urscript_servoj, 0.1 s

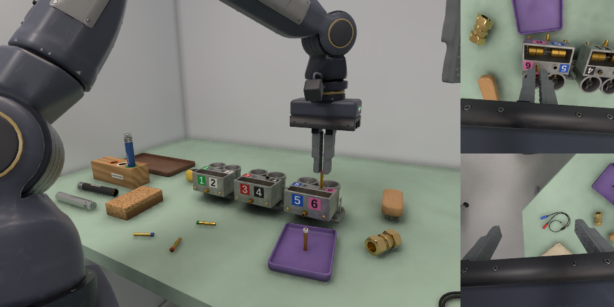R joints -38 26 -7 79 -14 86 34, 439 -45 288, 0 0 -100, 0 100 0, 110. L joints 7 32 -1 85 -22 62 43, 514 307 112, 0 0 -100, -65 76 0, 6. Torso joints 466. Camera 212 -166 294, 25 93 -27, 96 -27 -4
servoj([-0.6586, 0.4606, -0.1141, 1.3722, -0.2470, 1.5019, 0.5919]) # right
rq_move(0) # right
servoj([0.1172, 0.5510, -0.0158, 1.4840, -0.3832, 1.0894, 0.7568]) # left
rq_move(241) # left
set_torso([0.466])

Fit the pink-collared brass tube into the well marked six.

servoj([0.1181, 0.5531, -0.0162, 1.4875, -0.3837, 1.0835, 0.7573]) # left
rq_move(255) # left
